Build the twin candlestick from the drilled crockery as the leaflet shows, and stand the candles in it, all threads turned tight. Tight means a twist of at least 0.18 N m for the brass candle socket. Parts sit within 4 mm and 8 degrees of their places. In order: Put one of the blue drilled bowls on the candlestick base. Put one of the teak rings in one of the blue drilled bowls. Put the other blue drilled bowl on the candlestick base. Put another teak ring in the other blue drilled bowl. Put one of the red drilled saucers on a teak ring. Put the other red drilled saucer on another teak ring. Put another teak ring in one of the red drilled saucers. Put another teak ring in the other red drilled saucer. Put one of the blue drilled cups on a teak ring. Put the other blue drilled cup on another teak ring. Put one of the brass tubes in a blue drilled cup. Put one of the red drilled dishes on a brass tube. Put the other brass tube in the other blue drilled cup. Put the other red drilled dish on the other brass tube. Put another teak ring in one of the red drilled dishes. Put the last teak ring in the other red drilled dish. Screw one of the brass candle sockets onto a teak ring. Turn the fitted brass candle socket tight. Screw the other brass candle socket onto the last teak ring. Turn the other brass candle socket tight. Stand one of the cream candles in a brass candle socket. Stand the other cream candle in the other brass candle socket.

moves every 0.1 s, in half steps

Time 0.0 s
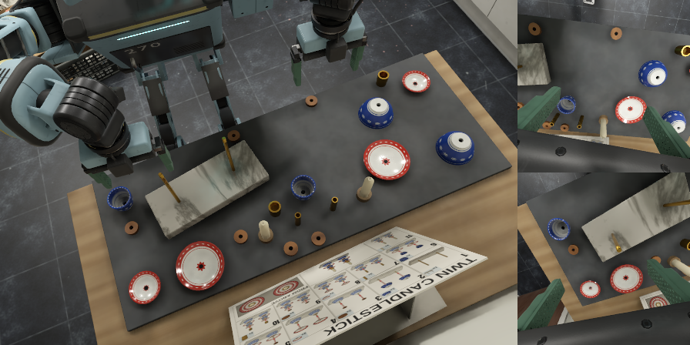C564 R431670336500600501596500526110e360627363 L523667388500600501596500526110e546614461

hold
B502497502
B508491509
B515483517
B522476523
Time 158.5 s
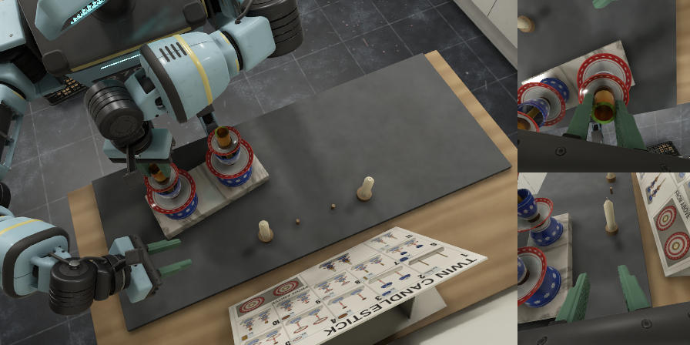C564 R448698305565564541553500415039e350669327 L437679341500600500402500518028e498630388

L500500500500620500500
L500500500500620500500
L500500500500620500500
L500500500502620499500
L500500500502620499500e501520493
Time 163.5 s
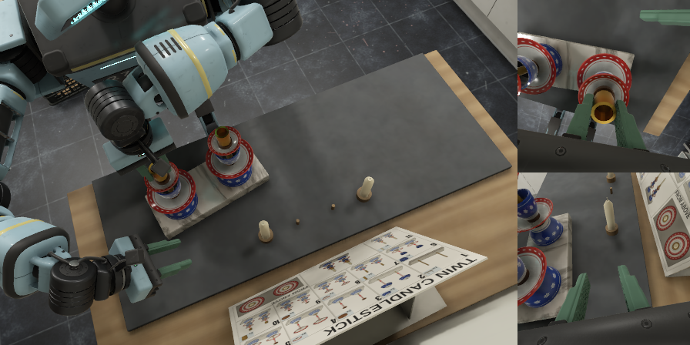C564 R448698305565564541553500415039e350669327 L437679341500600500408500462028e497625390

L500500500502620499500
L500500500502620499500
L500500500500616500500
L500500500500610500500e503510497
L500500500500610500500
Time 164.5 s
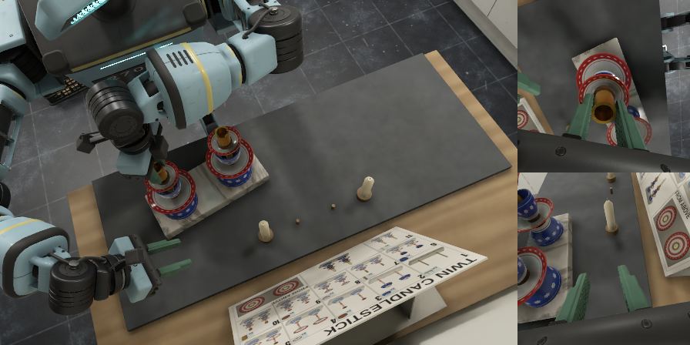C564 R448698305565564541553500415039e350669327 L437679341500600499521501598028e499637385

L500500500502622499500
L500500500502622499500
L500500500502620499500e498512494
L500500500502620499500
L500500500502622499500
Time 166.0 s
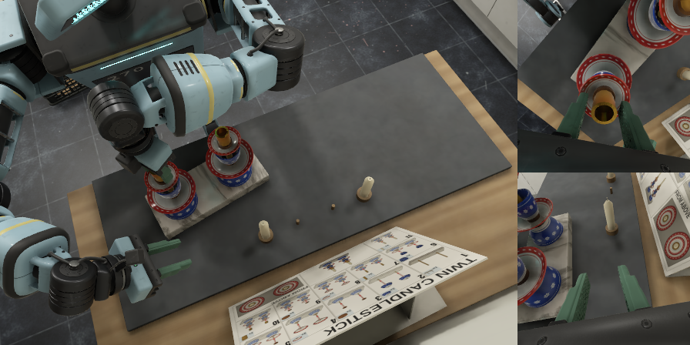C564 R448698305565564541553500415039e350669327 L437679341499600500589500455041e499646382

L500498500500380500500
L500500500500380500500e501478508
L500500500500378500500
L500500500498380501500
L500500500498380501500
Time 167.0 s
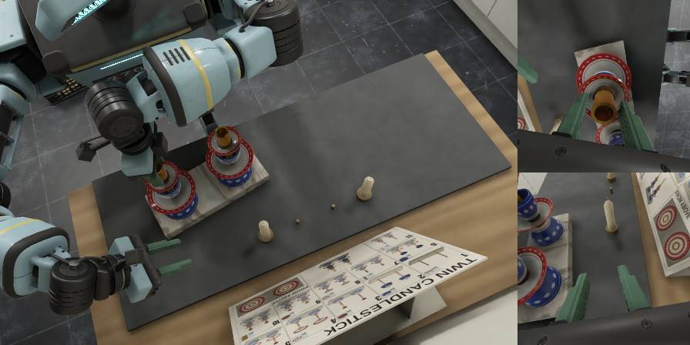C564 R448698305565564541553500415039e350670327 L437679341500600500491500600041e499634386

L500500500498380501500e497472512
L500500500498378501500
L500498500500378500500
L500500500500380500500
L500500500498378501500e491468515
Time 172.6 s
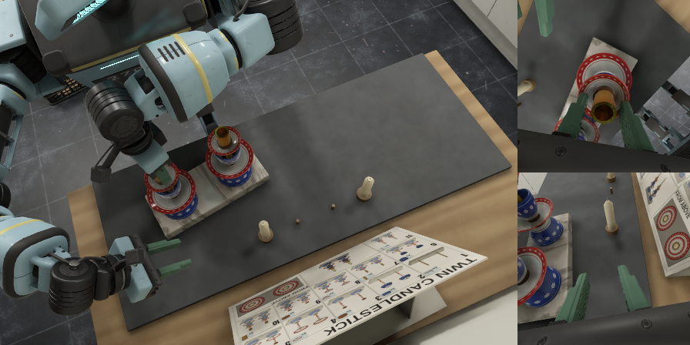C564 R448698305565564541553500415039e350669327 L437679341501600500423500564041e498629388

L500500500498380501500
L500500500498378501500
L501500502500378500500
L500500500500380500500e483466516
L500500500498378501500
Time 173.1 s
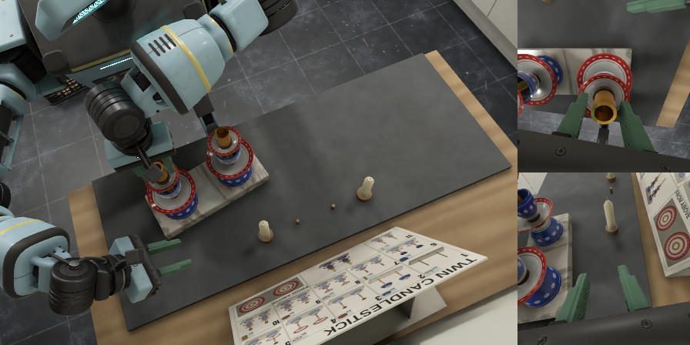C564 R448698305565564541553500415039e350669327 L437679341500600500409500459041e495620392

L500500500498380501500
L500500500500388500460
L500500500500428500500
L500500500500474500500
L500500500
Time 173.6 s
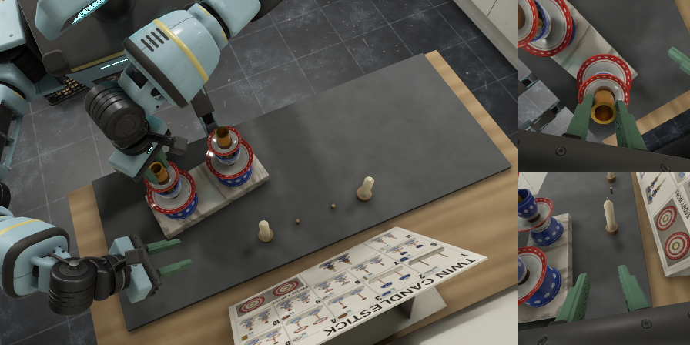C564 R448698305565564541553500415039e350669327 L437679341500600500454500411028e491615395

L500500500500508500500
L498500501500550500500e525542478
L500500500500596500500
L500500500503618501500
L500500500502622499500
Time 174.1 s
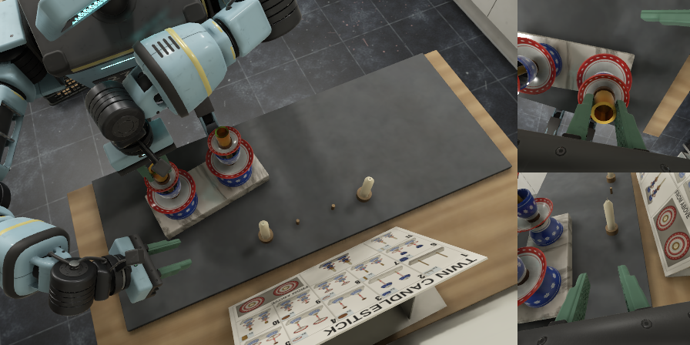C564 R448698305565564541553500415039e350669327 L437679341500600500408500461028e496623391

L500500500502622499500
L500500500502622499500
L500500500502622499500
L500500500500620500500e507522491
L500500500500614500500e505512496
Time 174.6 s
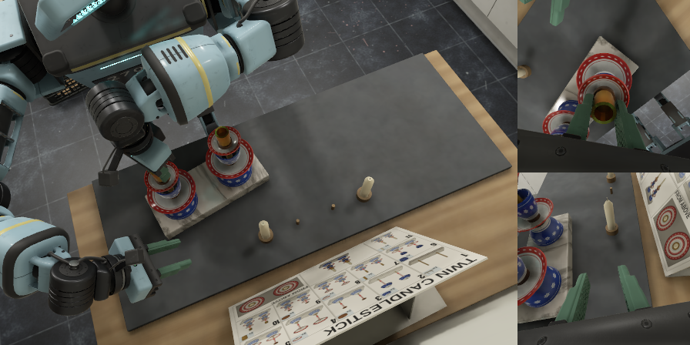C564 R448698305565564541553500415039e350669327 L437679341500600500425500566028e499631387

L500500500500610500500
L500500500500610500500
L500500500502616499500
L500500500502620499500
L500500500500620500500e501518493
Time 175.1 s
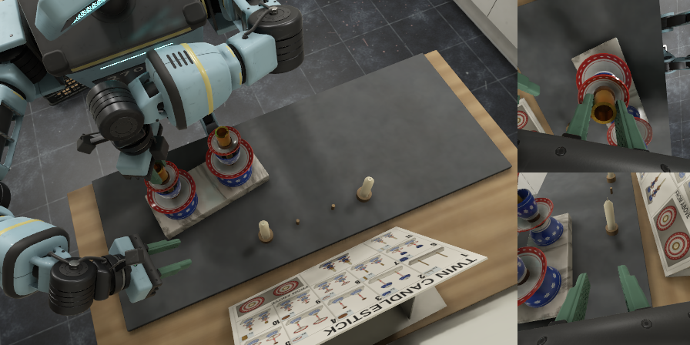C564 R448698305565564541553500415039e350669327 L437680341500600500510500599028e499637385

L500500500500620500500
L500500500502622499500
L500500500502622499500
L500502500502622499500
L500502500502620499500e498514494
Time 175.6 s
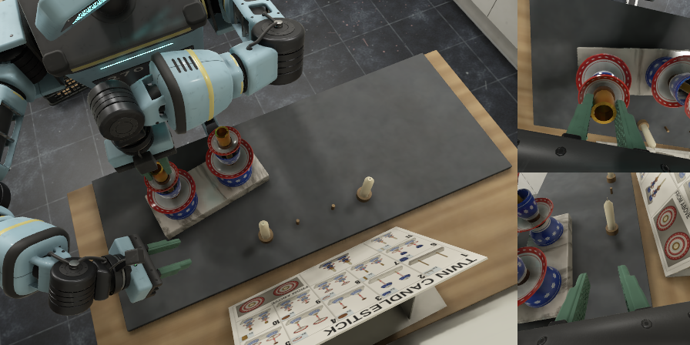C564 R448698305565564541553500415039e350669327 L437680341500600500594501534028e500643383

L500502500502620499500
L500502500502622499500
L500502500502620499513
L500502500500586500500
L500500500500538500500
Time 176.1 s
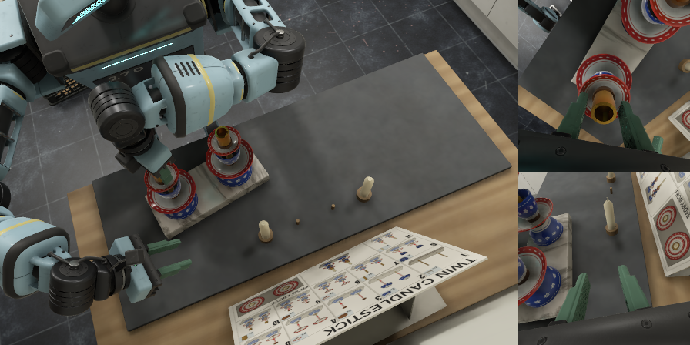C564 R448698305565564541553500415039e350669327 L437680341499600500576501435041e499647382

hold
hold
hold
L500500500500452500500e503462512
L500500500500404500500
L500498500498384501500
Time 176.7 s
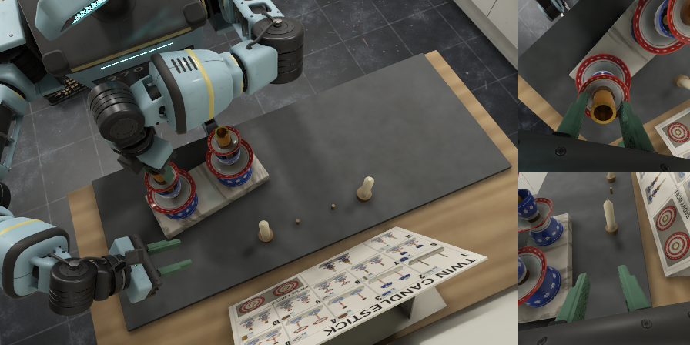C564 R448698305565564541553500415039e350669327 L437680341500600500593500463041e500642383

L500502500500384500500
L500500500500384500500e500476509
L500500500500384500500
L500498500498382501500
L500498500498384501500
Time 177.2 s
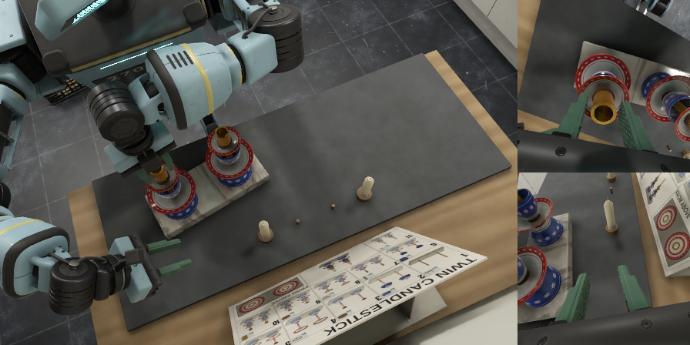C564 R448698305565564541553500415039e350669327 L437680341500600500576500565041e499636385

L500500500500384500500e498474512
L500500500500384500500
L500500500498390501500
L500500500498392501500
L500500500500390500500
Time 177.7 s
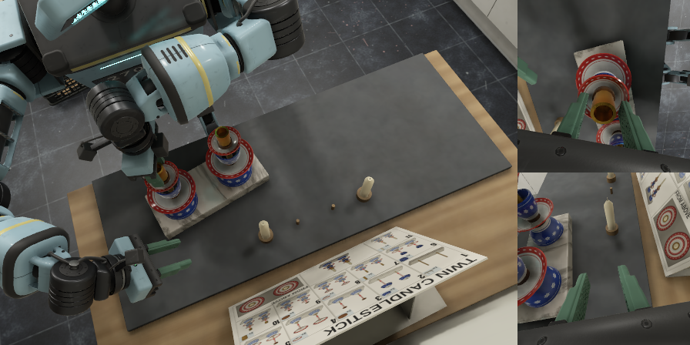C564 R448698305565564541553500415039e350669327 L437680341500600500482500598041e499630388

L500500500500386500500
L500500500498386501500
L500498500498384501500
L500500500500384500500
L500500500500384500500
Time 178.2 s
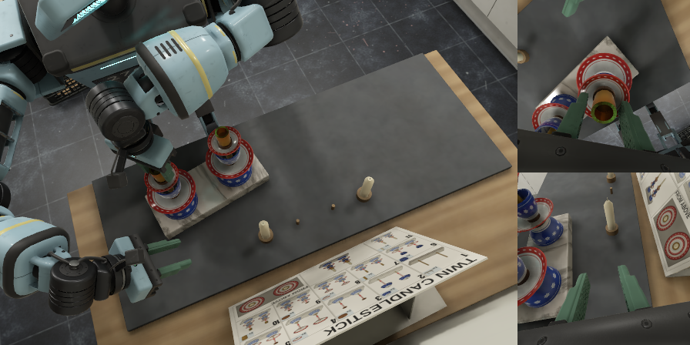C564 R448698305565564541553500415039e350669327 L437680341500600500405500532041e497625390

L500500500498386501500e487468515
L500500500498386501500
L500500500500384500500
L500500500500388500460
L500498500500424500500
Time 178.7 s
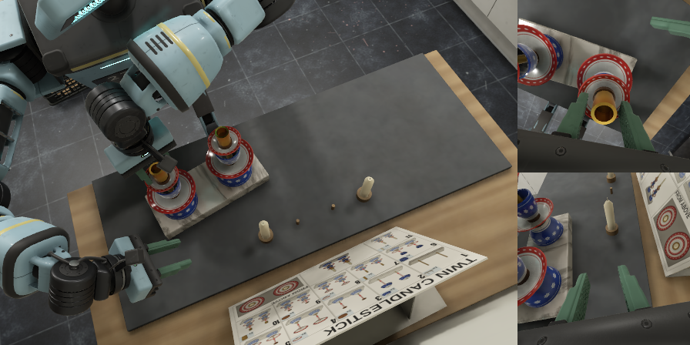C564 R448698305565564541553500415039e350669327 L437680341500600500426500432039e493617394

L500498500500468500500
hold
L500500500
hold
hold
L500500500500546500500
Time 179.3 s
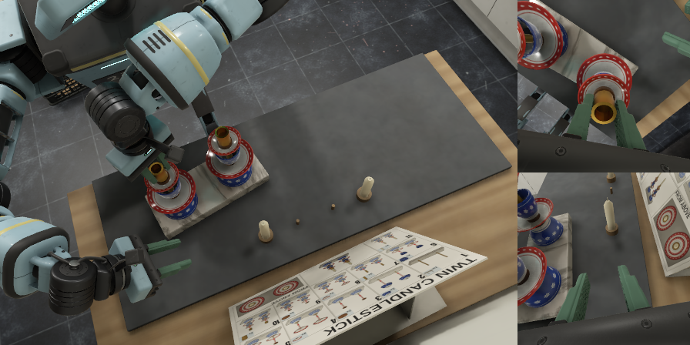C564 R448698305565564541553500415039e350669327 L437680341500600500434500425028e492616394

L500500500500592500500
L500500500502610499500
L500500500502614499500
L500500500502614499500
L500500500502612499500
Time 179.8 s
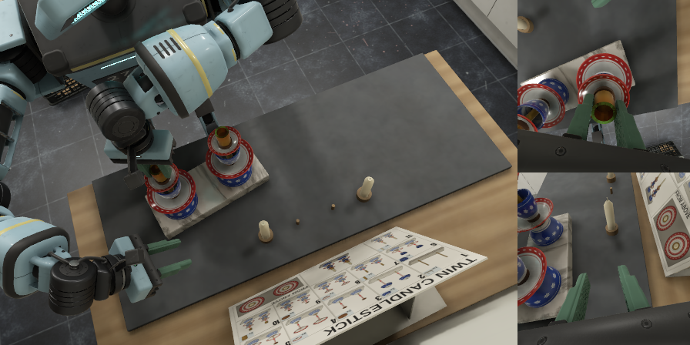C564 R448698305565564541553500415039e350669327 L437680341500600500402500518028e497624390

L500500500502614499500
L500500500502612499500e505520491
L500500500500614500500
L500500500500608500500
L500500500500466500500
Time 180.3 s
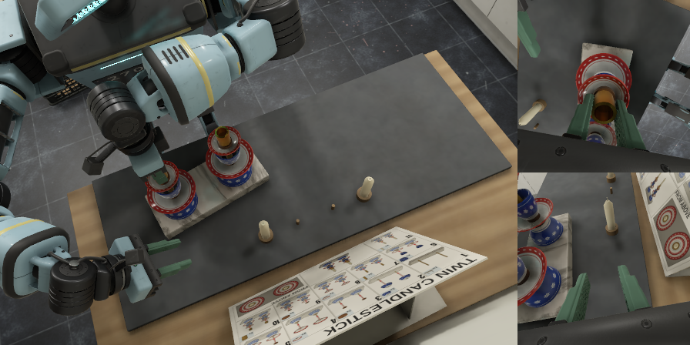C564 R448698305565564541553500415039e350669327 L437680341500600500455500589028e499631387

hold
hold
hold
hold
L500500500500510500500
